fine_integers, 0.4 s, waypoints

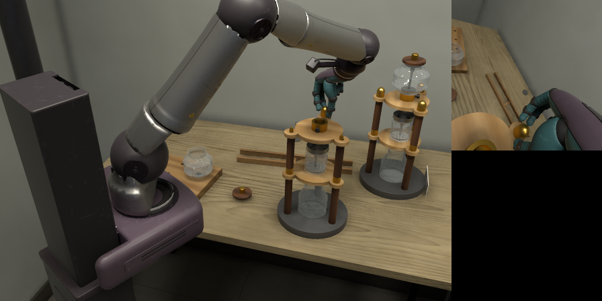R 589 -64 303, 2 1 -100, 45 89 2, 27, tips 16 24 124, 24 66 126, 7 67 125, -10 41 58, -22 41 53. Base. Camera -327 -701 848, 56 64 -52, 74 -68 -3
58937,-6449,30345,7250,30346,236,2746,1574,2403,12439,2360,6622,12558,650,6677,12509,-983,4136,5770,-2193,4064,5315,0,0,0

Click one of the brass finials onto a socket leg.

58853,-6487,30973,7251,30346,235,2496,1511,2724,12446,2360,6729,12563,650,6748,12556,-981,4028,6321,-2079,3903,5954,0,1,0
